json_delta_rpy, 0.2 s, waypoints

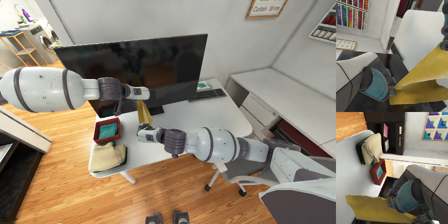R 479 77 526, 84 8 -53, -10 100 -1, 0, tips 20 51 153, 32 64 155, 4 58 154. L 641 108 621, 65 14 -74, -21 98 0, 0, tips 21 -49 154, 29 -63 155, 8 -61 155. Base. Head -5 48. Camera 104 -7 1073, 67 -6 -74, -9 -100 0

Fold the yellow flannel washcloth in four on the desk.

{"right": {"position": {"x": -10.9, "y": -1.8, "z": 4.9}, "rotation": {"roll": -0.4, "pitch": 6.1, "yaw": 1.8}, "thumb": {"thumb_x": 6.3, "thumb_y": 35.5, "thumb_z": -16.9}, "index": {"index_x": -3.5, "index_y": -26.2, "index_z": -12.8}, "middle": {"middle_x": 3.0, "middle_y": -9.7, "middle_z": -5.8}}, "left": {"position": {"x": -4.0, "y": -0.1, "z": -9.7}, "rotation": {"roll": -1.1, "pitch": 4.1, "yaw": -0.5}, "thumb": {"thumb_x": 5.0, "thumb_y": -36.9, "thumb_z": -17.5}, "index": {"index_x": -1.0, "index_y": 26.0, "index_z": -12.4}, "middle": {"middle_x": -1.0, "middle_y": 12.6, "middle_z": -7.6}}, "base": {"forward": -0.1, "left": 0.0, "turn_left": 0.0}}
